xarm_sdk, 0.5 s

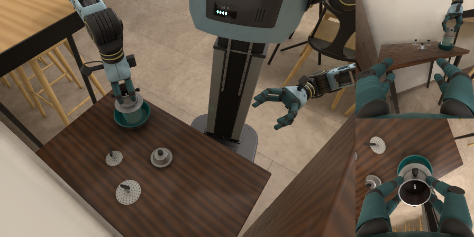R 358 -274 140, 0 0 -100, -77 -64 0, 42, tips 19 -29 130, 19 29 131, -19 30 131, -19 -30 131. L 229 153 65, 76 -64 -8, -64 -77 2, 85, tips 19 51 131, 19 -51 131, -19 -51 131, -19 51 131. Base. Camera 748 77 654, -54 -25 -80, -36 93 -5
right.set_servo_cartesian([357.7, -273.6, 140.1, 179.9, -0.1, -50.3])
right.set_gripper_position(316)
right.move_thumb(19.3, -28.6, 130.3)
right.move_index(18.6, 29.1, 130.8)
right.move_middle(-18.6, 30.1, 131.0)
right.move_ring(-18.6, -30.3, 130.9)
left.set_servo_cartesian([229.2, 153.1, 64.9, 165.4, -85.5, -25.4])
left.set_gripper_position(648)
left.move_thumb(18.6, 50.7, 131.3)
left.move_index(18.6, -50.7, 130.9)
left.move_middle(-18.6, -50.7, 130.9)
left.move_ring(-18.6, 50.8, 130.9)
base.move(0.0, 0.0, 0.0)

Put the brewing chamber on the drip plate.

right.set_servo_cartesian([357.8, -273.6, 132.0, 180.0, -0.1, -50.3])
right.set_gripper_position(305)
right.move_thumb(19.3, -29.2, 130.3)
right.move_index(18.6, 30.7, 130.9)
right.move_middle(-18.6, 31.1, 131.4)
right.move_ring(-18.6, -30.8, 130.9)
left.set_servo_cartesian([229.1, 152.9, 64.9, 164.3, -85.6, -24.2])
left.set_gripper_position(652)
left.move_thumb(18.6, 50.9, 131.2)
left.move_index(18.6, -51.0, 130.9)
left.move_middle(-18.6, -51.0, 130.9)
left.move_ring(-18.6, 51.0, 130.8)
base.move(0.0, 0.1, 0.0)
